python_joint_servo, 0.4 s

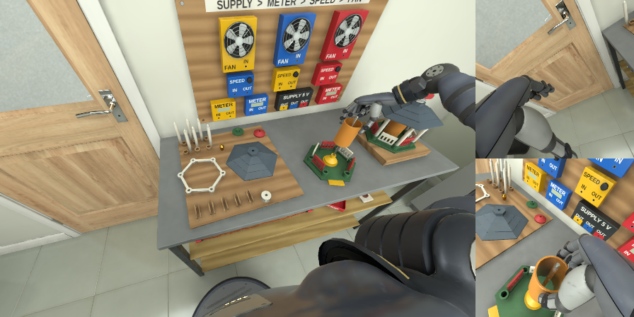R joints 109 97 -106 72 124 -73 -37, 406 -601 204, -8 32 -94, 97 24 0, 36, tips 15 11 125, 15 79 125, 7 45 63, -10 43 56, -22 42 51. L joints 93 87 -67 131 82 -83 44, 421 340 312, 0 0 -100, -100 0 0, 96, tips 15 12 123, 21 -106 124, 4 -106 125, -13 -107 122, -28 -104 102. Torso joints 710. Base. Camera 121 -32 598, 59 -27 -76, -41 -91 0
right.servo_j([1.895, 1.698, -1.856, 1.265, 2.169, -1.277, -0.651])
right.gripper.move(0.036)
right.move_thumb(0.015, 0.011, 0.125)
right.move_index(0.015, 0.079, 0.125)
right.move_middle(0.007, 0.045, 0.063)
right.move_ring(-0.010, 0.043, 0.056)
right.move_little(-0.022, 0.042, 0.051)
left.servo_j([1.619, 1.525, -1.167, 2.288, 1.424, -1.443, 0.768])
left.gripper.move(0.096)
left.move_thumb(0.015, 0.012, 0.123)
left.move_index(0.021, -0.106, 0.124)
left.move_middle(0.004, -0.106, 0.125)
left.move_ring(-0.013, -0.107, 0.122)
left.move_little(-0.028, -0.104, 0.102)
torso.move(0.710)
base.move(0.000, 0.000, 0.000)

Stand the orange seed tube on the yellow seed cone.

right.servo_j([1.830, 1.665, -2.082, 1.227, 2.355, -1.072, -0.845])
right.gripper.move(0.021)
right.move_thumb(0.016, 0.024, 0.124)
right.move_index(0.016, 0.068, 0.125)
right.move_little(-0.021, 0.041, 0.052)
left.servo_j([1.619, 1.527, -1.167, 2.289, 1.424, -1.442, 0.767])
